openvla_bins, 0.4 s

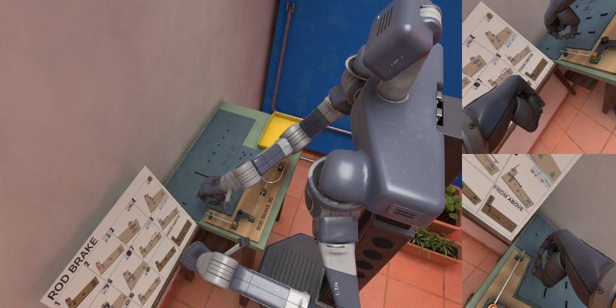R -70 173 1107, -3 64 77, -94 -29 20, 0, tips 17 35 106, 19 56 108, 6 44 63, -10 41 57, -22 41 51. L -85 333 950, 1 65 76, 66 57 -49, 0, tips 21 -44 80, 18 -47 124, 6 -44 74, -10 -40 66, -22 -39 60. Base. Camera 1005, 0 -65 -76

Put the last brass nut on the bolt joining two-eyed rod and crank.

208 142 116 127 99 93 0 128 128 128 128 128 128 128 128 128 128 128 128 128 128 128 128 128 128 128 128 128 0 128 128 128 128 128 128 128 128 128 128 128 128 128 128 128 128 128 128
